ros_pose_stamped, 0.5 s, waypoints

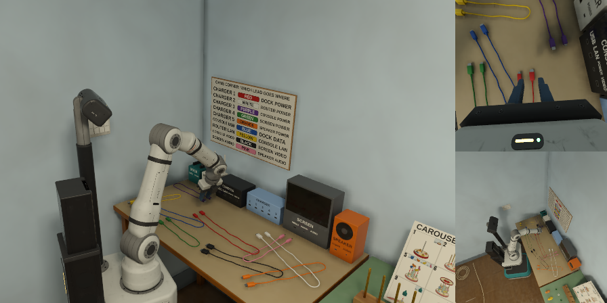R 462 285 106, -6 43 -90, 99 15 1, 29. Base. Camera -265 -1194 970, 46 81 -36, 87 -48 3
pose: {position: {x: 0.4624, y: 0.2848, z: 0.1055}, orientation: {x: -0.633, y: -0.740, z: -0.150, w: 0.168}}
gripper: {position: 0.0291}
base: {forward: 0.0000, left: 0.0000, turn_left: 0.000}

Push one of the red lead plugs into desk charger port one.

pose: {position: {x: 0.4619, y: 0.2850, z: 0.0599}, orientation: {x: -0.633, y: -0.740, z: -0.150, w: 0.168}}
